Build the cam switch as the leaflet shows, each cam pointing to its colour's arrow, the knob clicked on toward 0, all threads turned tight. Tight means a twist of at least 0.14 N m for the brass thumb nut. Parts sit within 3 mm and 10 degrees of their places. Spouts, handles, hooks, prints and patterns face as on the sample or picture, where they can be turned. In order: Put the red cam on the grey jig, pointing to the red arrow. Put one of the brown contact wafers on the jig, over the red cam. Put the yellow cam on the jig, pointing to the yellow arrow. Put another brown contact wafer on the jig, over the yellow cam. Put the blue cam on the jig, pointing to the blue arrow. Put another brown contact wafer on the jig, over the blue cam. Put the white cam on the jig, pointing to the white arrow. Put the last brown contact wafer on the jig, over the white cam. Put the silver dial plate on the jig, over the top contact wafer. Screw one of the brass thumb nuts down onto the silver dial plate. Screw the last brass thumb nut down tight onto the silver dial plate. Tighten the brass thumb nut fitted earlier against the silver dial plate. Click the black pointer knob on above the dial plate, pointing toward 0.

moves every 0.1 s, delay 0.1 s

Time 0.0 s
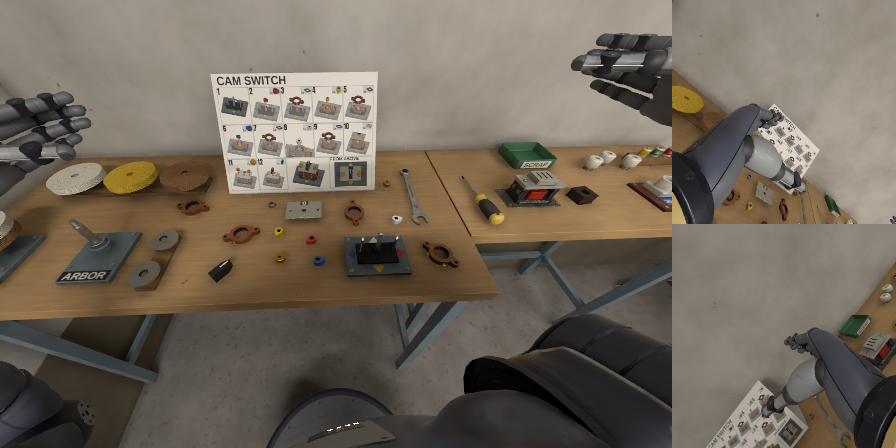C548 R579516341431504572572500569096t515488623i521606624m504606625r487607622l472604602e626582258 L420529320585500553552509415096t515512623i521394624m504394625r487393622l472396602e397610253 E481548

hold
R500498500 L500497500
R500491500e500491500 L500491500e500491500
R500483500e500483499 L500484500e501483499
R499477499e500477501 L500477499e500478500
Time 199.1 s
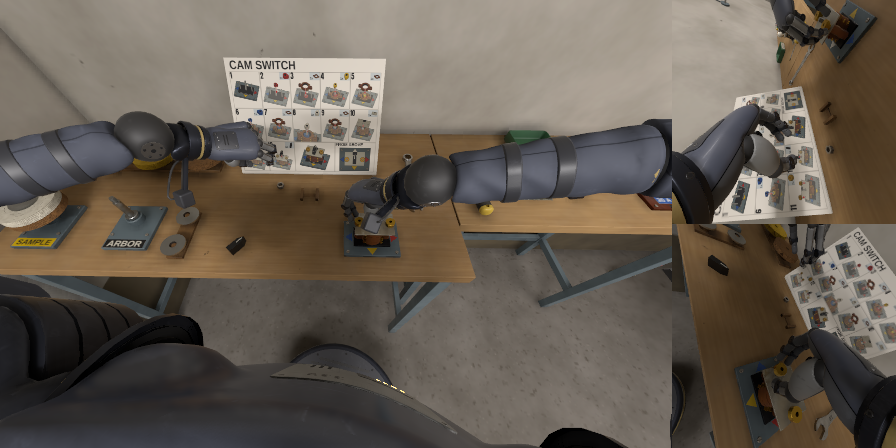C556 R512609330501600500428500570028t514525624i524568625m506569625r490540561l478540556e601530292 L453593362504582557403516483029t515476625i524432625m507431625r490460566l479461559e367547282 E514556

R501500502500474501500l500500502
R501500501501474501500r500501502e508524500
R501500500500474500500
R501500500500471500500
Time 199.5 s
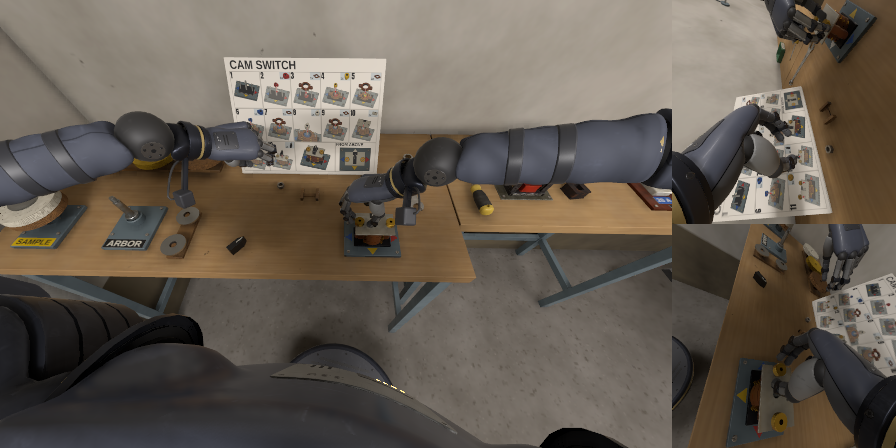C556 R513609331500600500407500536029t514525624i524568625m506569625r490539565l479539559e603532292 L453593362504582557403516483029t515476625i524432625m507431625r490460566l479461559e367547282 E514556

R500500500500465500500
R500500500500459500500
R500501501500454500500t500499501e475524517
R500501502500450500500
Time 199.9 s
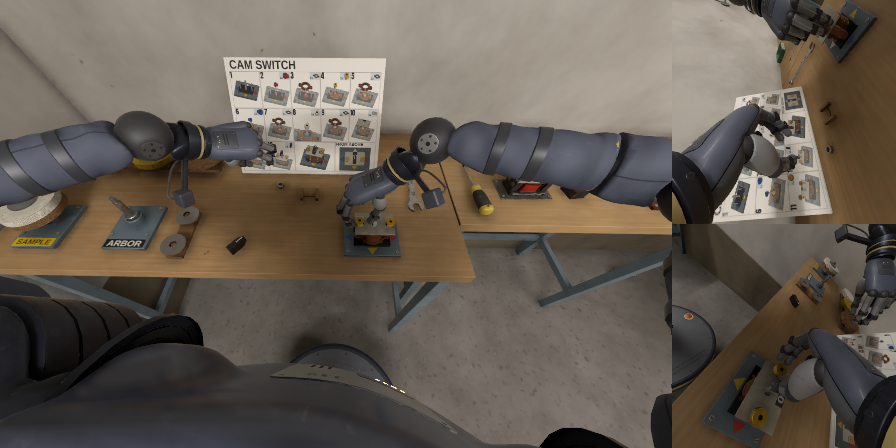C556 R513608331500600500401500486027t515526624i524568625m506569625r490540566l479539559e601546295 L453593362504582557403516483029t515476625i524432625m507431625r490460566l479461559e367547282 E514556

R500500501500448500500e458509522
R500500500500447500500
R499499500501447500500e453499518
R499500500501448499500
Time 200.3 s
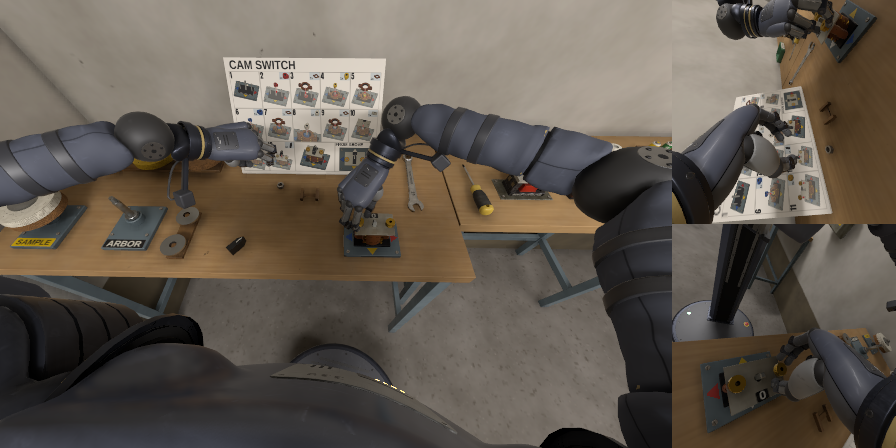C556 R513609331499600500438499422029t515525625i524568625m506569625r490540566l479539559e584551303 L453593362504582557403516483029t515476625i524432625m507431625r490460566l479461559e367547282 E514556

R500502501501459499500
R500506501500472499500t500504499i500498500m501498500e476498504
R501505500500484499500t500506499i500490500m501490500
R501502500501492499500t500506500i500490500m500489500
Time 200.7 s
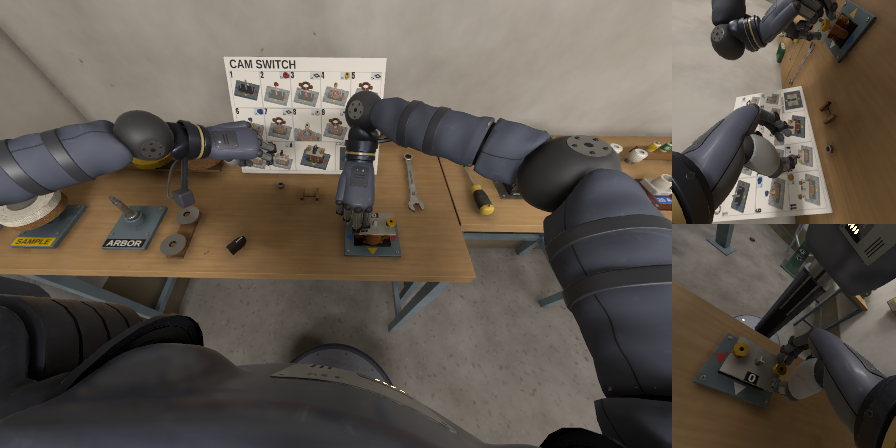C556 R512610332499600499494499400027t515526625i524568625m506568625r490540566l479539559e569551308 L453593362504582557403516483029t515476625i524432625m507431625r490460566l479461559e367547282 E514556

R501501500501503499500i500495500m500495500
R501500501501514499500t500500501i500501500m500501500
R502501501500529500500t501507498i499495499m500495498
R502501500500543500500t502518493i498489496m499489495r500500497l500500497e537502491
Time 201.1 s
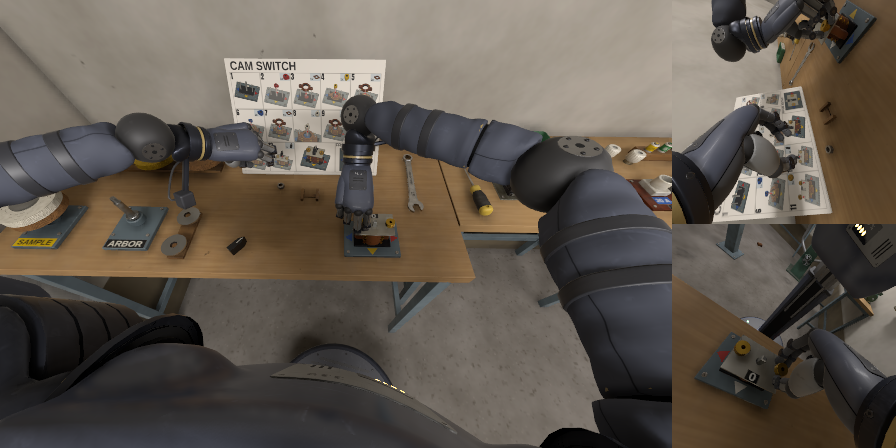C556 R512611332500600500491500400017t515530625i524562626m507563626r490540566l479539559e569552308 L453593362504582557403516483029t515476625i524432625m507431625r490460566l479461559e367547282 E514556

R501500500500550500500t503526489i497485494m499484493l501500497
R501500500500552500500r500500497e548498482
R501499500500553500500r500500497l501501498
R501499500501553500500l500500498e545489477
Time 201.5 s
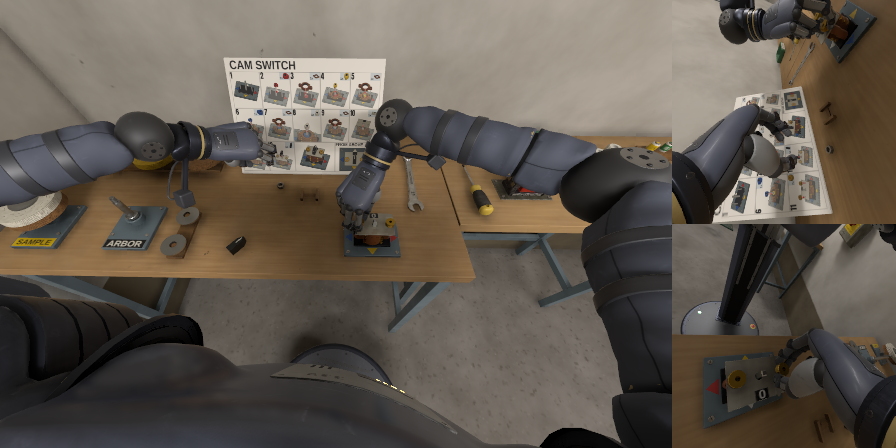C556 R512610331501600500430500429012t515533623i524559625m507562625r490540563l479539557e586552303 L453593362504582557403516483029t515476625i524432625m507431625r490460566l479461559e367547282 E514556

R501499500501552500500r500500497l500500498
R501499500501551501500r500500497l500500498e527470482
R501499500501543501500e514461488
R501499500500533501500t503523491r500501498l500501498
